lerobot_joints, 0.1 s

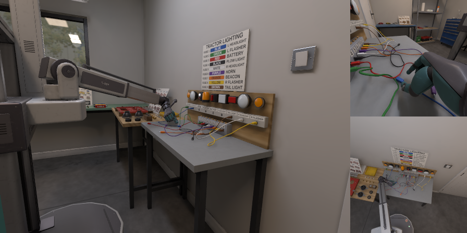R joints -17 76 280 -48 -105 167, 748 35 817, 34 -52 -78, -75 -65 11, 10, tips 15 27 122, 15 68 123, 6 36 86, -8 32 78, -18 32 70. Torso joints 633. Base. Camera 20 -1008 1074, 56 81 -17, 83 -56 2
{"j1.pos": -17.3, "j2.pos": 76.2, "j3.pos": 279.6, "j4.pos": -48.2, "j5.pos": -105.3, "j6.pos": 166.8, "grip.pos": 11, "thumb_x.pos": 15.1, "thumb_y.pos": 26.9, "thumb_z.pos": 121.7, "index_x.pos": 15.2, "index_y.pos": 68.4, "index_z.pos": 122.8, "middle_x.pos": 6.1, "middle_y.pos": 36.0, "middle_z.pos": 86.4, "ring_x.pos": -8.2, "ring_y.pos": 31.7, "ring_z.pos": 77.7, "little_x.pos": -18.4, "little_y.pos": 32.3, "little_z.pos": 70.1, "t1.pos": 633.1, "forward.pos": 0.0, "left.pos": 0.0, "turn_left.pos": 0.0}

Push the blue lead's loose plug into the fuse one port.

{"j1.pos": -16.3, "j2.pos": 75.4, "j3.pos": 285.8, "j4.pos": -47.8, "j5.pos": -105.5, "j6.pos": 167.4, "grip.pos": 11, "thumb_x.pos": 15.2, "thumb_y.pos": 26.7, "thumb_z.pos": 121.7, "index_x.pos": 15.2, "index_y.pos": 68.4, "index_z.pos": 122.7, "middle_x.pos": 6.2, "middle_y.pos": 35.7, "middle_z.pos": 85.8, "ring_x.pos": -8.2, "ring_y.pos": 31.6, "ring_z.pos": 77.4, "little_x.pos": -18.0, "little_y.pos": 32.3, "little_z.pos": 70.1, "t1.pos": 633.1, "forward.pos": 0.0, "left.pos": 0.0, "turn_left.pos": 0.0}
